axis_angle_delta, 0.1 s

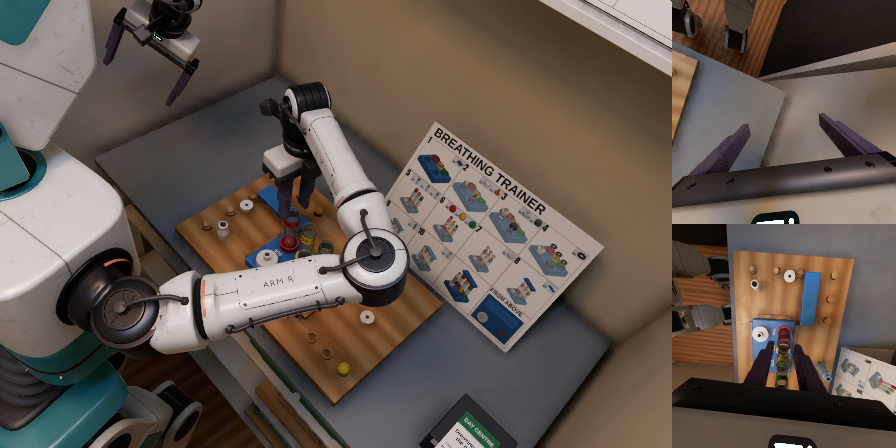R 445 -212 191, 0 0 -100, 96 -29 0, 37. L 455 194 271, -12 44 -89, -30 84 45, 128. Base. Camera -121 -554 993, 57 25 -78, 55 -82 14

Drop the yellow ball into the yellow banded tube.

right position: -2.2 -1.4 1.5; gripper: 3.9
left position: 0.0 0.0 0.0
